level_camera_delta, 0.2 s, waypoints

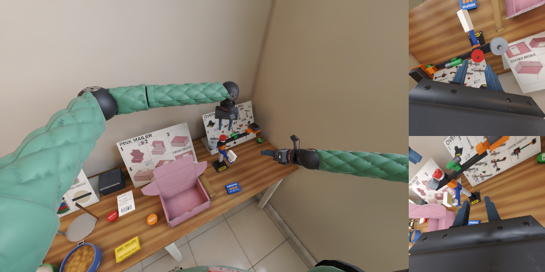R 324 612 513, -58 53 62, 82 37 44, 34. L 107 520 606, 0 100 0, -99 0 12, 38. Base. Camera 864, 0 69 72, 100 0 0

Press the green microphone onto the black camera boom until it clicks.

done
